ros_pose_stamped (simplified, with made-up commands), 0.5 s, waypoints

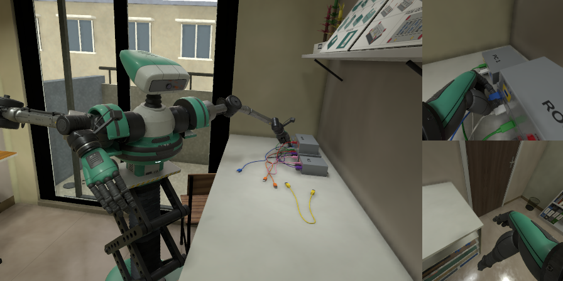R 414 -337 215, 15 45 -88, 94 -34 -1, 96, tips 15 -12 123, 21 106 124, 4 106 125, -13 107 122, -28 104 102. L 192 947 36, 46 28 -84, 54 -84 1, 3, tips 16 -35 124, 15 -62 125, 7 -45 63, -11 -43 56, -22 -42 51. Base. Camera 1011 -661 568, -66 69 -29, 71 70 5
right_pose: {position: {x: 0.4145, y: -0.3372, z: 0.2152}, orientation: {x: -0.794, y: -0.557, z: -0.195, w: 0.144}}
right_gripper: {position: 0.0960}
right_thumb: {thumb_x: 0.0150, thumb_y: -0.0120, thumb_z: 0.1231}
right_index: {index_x: 0.0211, index_y: 0.1057, index_z: 0.1242}
right_middle: {middle_x: 0.0040, middle_y: 0.1063, middle_z: 0.1253}
right_ring: {ring_x: -0.0125, ring_y: 0.1067, ring_z: 0.1216}
right_little: {little_x: -0.0281, little_y: 0.1044, little_z: 0.1022}
left_pose: {position: {x: 0.1920, y: 0.9468, z: 0.0356}, orientation: {x: -0.921, y: -0.270, z: -0.270, w: 0.073}}
left_gripper: {position: 0.0035}
left_thumb: {thumb_x: 0.0155, thumb_y: -0.0354, thumb_z: 0.1238}
left_index: {index_x: 0.0153, index_y: -0.0622, index_z: 0.1251}
left_middle: {middle_x: 0.0067, middle_y: -0.0454, middle_z: 0.0631}
left_ring: {ring_x: -0.0105, ring_y: -0.0432, ring_z: 0.0560}
left_little: {little_x: -0.0218, little_y: -0.0417, little_z: 0.0508}
base: {forward: 0.0000, left: 0.0000, turn_left: 0.000}

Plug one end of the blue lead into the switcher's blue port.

right_pose: {position: {x: 0.4158, y: -0.3361, z: 0.2150}, orientation: {x: -0.794, y: -0.557, z: -0.194, w: 0.144}}
left_pose: {position: {x: 0.2001, y: 0.9486, z: 0.0335}, orientation: {x: -0.922, y: -0.268, z: -0.272, w: 0.071}}
left_gripper: {position: 0.0000}
left_thumb: {thumb_x: 0.0226, thumb_y: -0.0635, thumb_z: 0.1117}
left_index: {index_x: 0.0212, index_y: -0.0333, index_z: 0.1121}
left_middle: {middle_x: 0.0067, middle_y: -0.0454, middle_z: 0.0632}
left_ring: {ring_x: -0.0107, ring_y: -0.0434, ring_z: 0.0556}
left_little: {little_x: -0.0213, little_y: -0.0418, little_z: 0.0509}
